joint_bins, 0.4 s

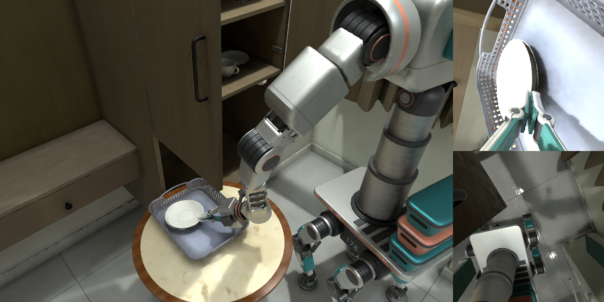R joints 106 51 -88 139 -109 112 -128, 329 -218 1110, 0 0 -100, 0 -100 0, 144. L joints 6 48 -83 64 -24 -68 85, 322 611 545, 66 50 -56, -45 -34 -83, 1. Torso joints 365. Camera -497 954 1588, 68 -37 -63, -48 -88 0

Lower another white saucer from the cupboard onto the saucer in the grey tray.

128 128 128 128 128 128 128 255 128 128 128 128 128 128 128 0 128
